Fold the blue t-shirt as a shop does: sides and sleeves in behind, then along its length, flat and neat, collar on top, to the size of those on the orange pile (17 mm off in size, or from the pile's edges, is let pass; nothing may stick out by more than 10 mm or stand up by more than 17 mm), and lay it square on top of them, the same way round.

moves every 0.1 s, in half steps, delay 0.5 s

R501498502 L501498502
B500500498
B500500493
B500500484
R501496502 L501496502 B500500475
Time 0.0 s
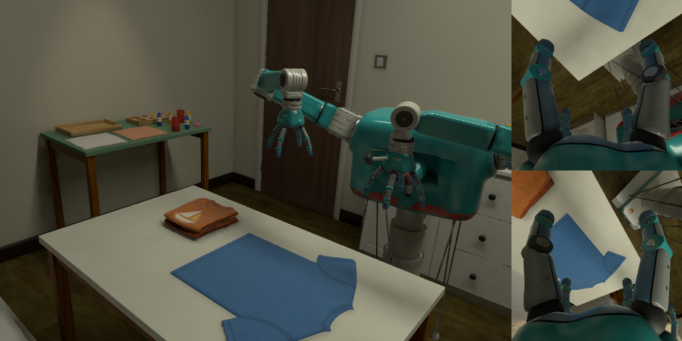C519 R528587562500600501584500446126t500427623i572500623m500572623r428500623e509547631 L592600500500600500416500555126t500573623i573500623m500427623r427500623e659559476

R501496504 B500499467
L499496502 B500498461
B500496455
B500495449
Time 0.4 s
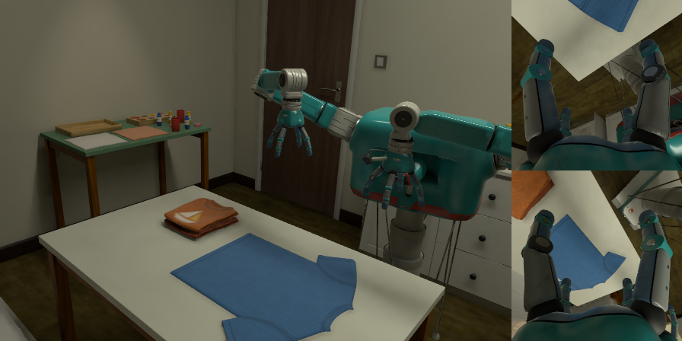C519 R527587563500600501584500445126t500427623i572500623m500572623r428500623e509547632 L591600501500600500417500555126t500573623i573500623m500427623r427500623e659559476

L499498502 B500494444
R501498502 B500492439
B500490435
B500487431
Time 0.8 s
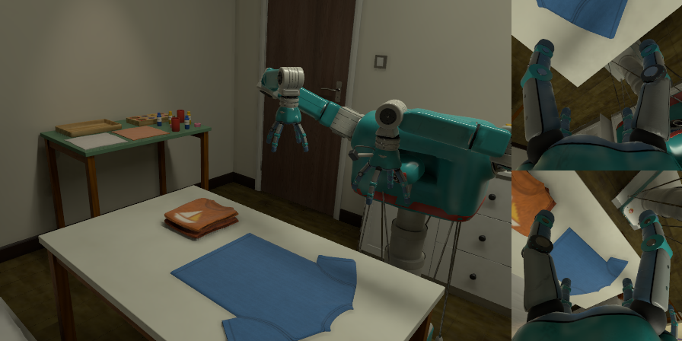C519 R526587575500600501578500437126t500427623i572500623m500572623r428500623e515547644 L583600506500600500423500564126t500573623i573500623m500427623r427500623e649559474

B500485429
R499498502 B501482426
B502480423
R499498502 L499498502 B502477425
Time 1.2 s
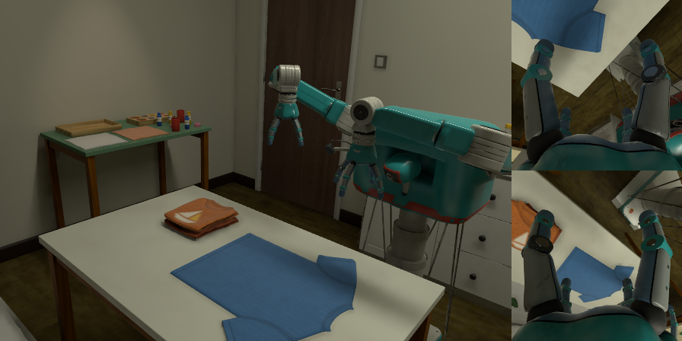C519 R527587595500600501565500424126t500427623i572500623m500572623r428500623e527548664 L570600517500600500436500577126t500573623i573500623m500427623r427500623e630559474

L500498500 B503474423
B504472419
B505469428
B505467436
